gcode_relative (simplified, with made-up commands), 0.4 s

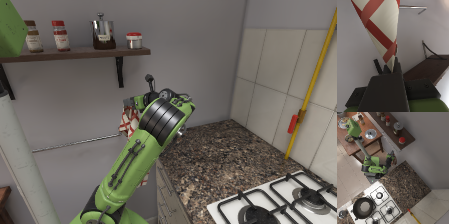R 360 142 1219, 17 95 -27, -97 21 13, 6. Camera -227 -310 1518, 82 37 -43, 40 -91 0

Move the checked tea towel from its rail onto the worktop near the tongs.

G91 G1 X6.3 Y-5.0 Z-25.3 A1.3 B3.6 C-3.0 S1.3
